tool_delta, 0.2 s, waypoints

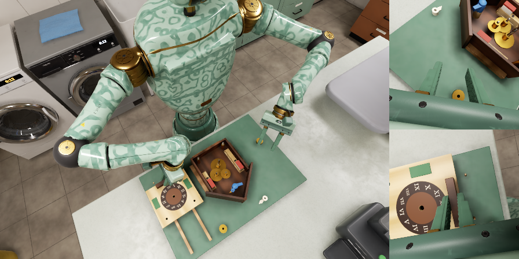R -164 751 185, -34 90 -26, -52 4 85, 13. L 227 712 306, -31 76 -56, -88 -1 48, 42. Base. Camera 808, -6 88 47, 100 7 0

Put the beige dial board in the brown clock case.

R526496476508499484487 L500500499 B500500500
